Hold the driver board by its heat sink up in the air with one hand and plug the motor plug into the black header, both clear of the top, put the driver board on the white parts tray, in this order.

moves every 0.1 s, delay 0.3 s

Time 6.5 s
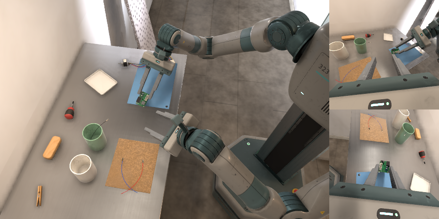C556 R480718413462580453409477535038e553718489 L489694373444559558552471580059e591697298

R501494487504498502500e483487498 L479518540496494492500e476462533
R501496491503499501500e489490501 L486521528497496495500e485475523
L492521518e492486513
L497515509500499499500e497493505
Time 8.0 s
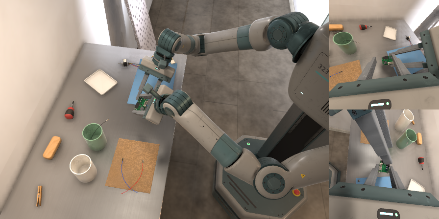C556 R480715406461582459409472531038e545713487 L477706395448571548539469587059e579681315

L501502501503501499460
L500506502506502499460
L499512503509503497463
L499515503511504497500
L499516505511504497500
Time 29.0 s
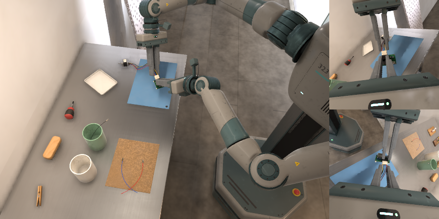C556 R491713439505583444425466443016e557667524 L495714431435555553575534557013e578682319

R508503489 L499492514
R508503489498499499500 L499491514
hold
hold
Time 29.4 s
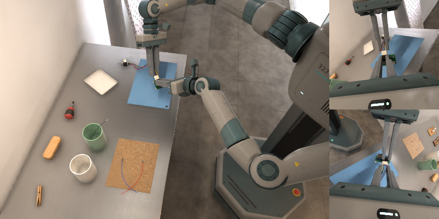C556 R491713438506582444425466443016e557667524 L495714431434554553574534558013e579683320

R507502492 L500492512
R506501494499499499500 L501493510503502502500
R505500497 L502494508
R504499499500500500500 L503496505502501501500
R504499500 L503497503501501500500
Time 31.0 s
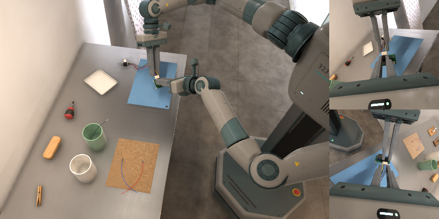C556 R491713439506582444425466443016e557667524 L495713431435554553575534557013e579683319

R504497497
R507496493500500501500
R510495489
R512494487500501501500
R511495489
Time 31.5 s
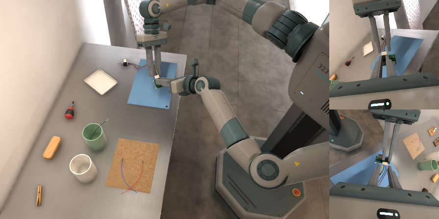C556 R492713438506583444425466442026e557667524 L495713431435554554575534557013e579683320

R507496493
hold
hold
hold
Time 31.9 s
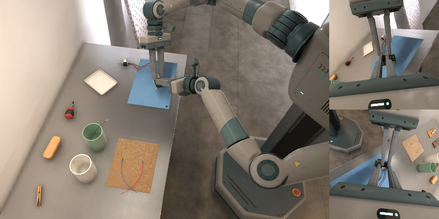C556 R495711434505583444425466443026e558668524 L495713431435554554575534557013e579683320

hold
R502499500500500500473 L502498500
hold
hold
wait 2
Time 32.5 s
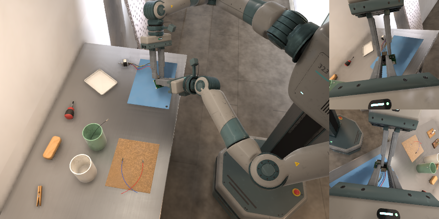C556 R495711434505583444425466443020e558668524 L495713431435554554575534557013e579683320

R501498500 L502499499
R501498501 L502499498
R500497502 L502500498
R500497502501500501500 L503500497
hold
R500498501 L502500497
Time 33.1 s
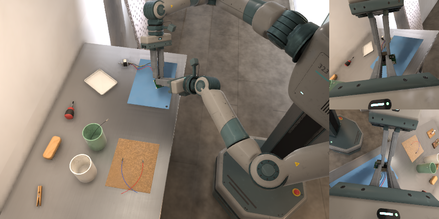C556 R495711434505582444425466443019e558668524 L495713431435553554575534557013e579683319

R501499499 L501500499
R501500499 L501499500
hold
hold
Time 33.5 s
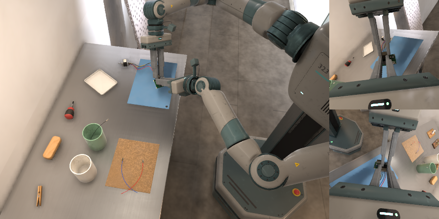C556 R495711434505583444425466443019e558668524 L495713431435553554575534557013e579683319

hold
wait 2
L502498500500500500510
L502498500500500500506
hold
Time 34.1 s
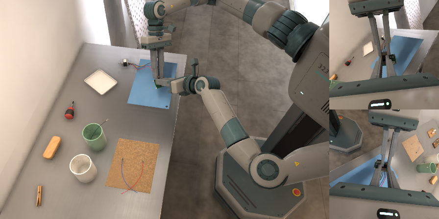C556 R495711434505583444425466443019e558668524 L495713431435554553575534557013e579683320

hold
L504497498
L508493494e499495494
L514487489
L520481485
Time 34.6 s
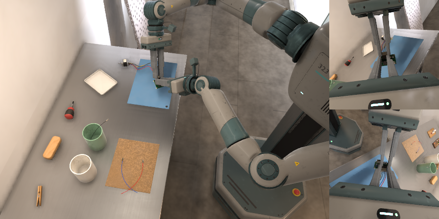C556 R495711434505583444425466443019e558668524 L495713431435554553575534557019e579683320

R499499500499502500500 L524475481
R495499501498505499500e501498501 L527469479
R488501502496509498500 L527467479
R482502503494512498500 L525467480
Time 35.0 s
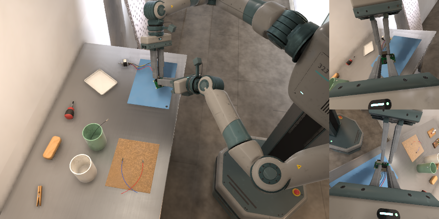C556 R495712434504583444425466443019e558668524 L500709428435554553575534557019e579681313

R476504504492516497500 L521472483
R472504505491518497500 L517476486
R470504506491520497500 L513483491
R470505506491521497500
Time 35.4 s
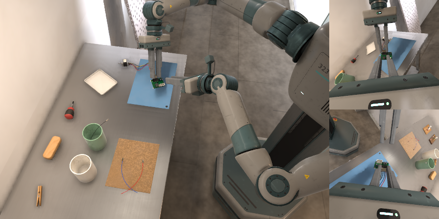C556 R490712435500580440419465453019e559669525 L508698421435554553575534557019e580676305

R470504506491521497500
R470504506491520497500
R470504506490520497500e502504500
R469504507490520497500e501505499
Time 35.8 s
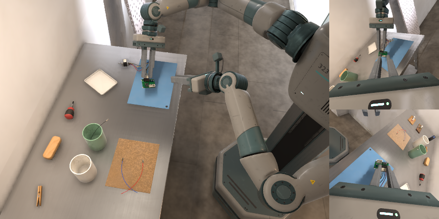C556 R480714437489573433409465477019e561673525 L512693418435554553575534557019e580674302

R469504507491521496500e500504499
R469504508491521496500e499505498
R469504507491521497500e499504498
R470504508491520497500e499504498
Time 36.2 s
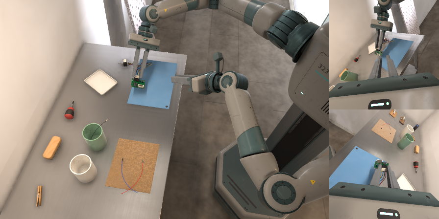C556 R469716439476566429405468503019e562674524 L512693418435554553575534557019e580674302

R470504508491520497500e497502498 L502499499
R470504508490520497500e495501497
R470504508490520497500e494499497
R470504509491521497500e492497497
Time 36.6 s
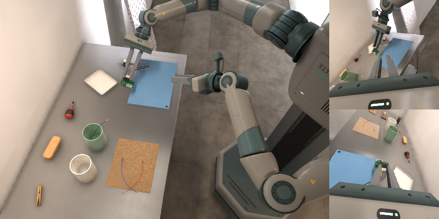C556 R458718441461560430408474529019e561676524 L512693418435554553575534557019e580674302

R470504509491521497500e490494497
R470504509491521497500e487491496
R470505510491520497500e484483496
R470505510491520496500e481477495
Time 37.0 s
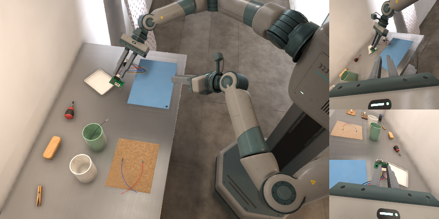C556 R447720444448554434417483552019e559675523 L512693418435554553575534557019e580674302

R473507509492519497500e476472493
R476509508492517497500e474468491
R483512506494513498500e475470490
R490516504496508499500e480482490
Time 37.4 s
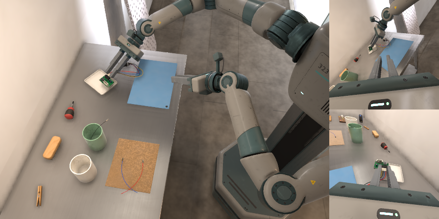C556 R436723447435550443431493572019e553668522 L512693418435554553575534557019e580674302

R496517503e487496492
R500515502500502500500e495508495
R502510501e499513497
Re502512499
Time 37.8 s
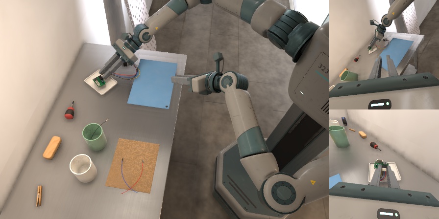C556 R429728449429548449442500581019e547661519 L512693418435554553575534557019e580674302

R504500499
hold
L501499500
hold
